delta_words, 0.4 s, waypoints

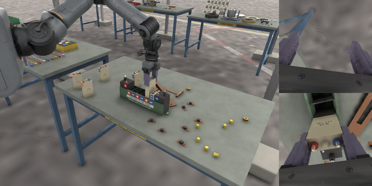R 62 499 940, 0 100 0, 63 0 78, 58. L -768 512 1176, 0 100 0, -91 0 -40, 94. Base. Camera 660, 0 52 85, 100 -1 0

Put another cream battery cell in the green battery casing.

R down 12 tipaway 0 close 10 L right 0 B500500500
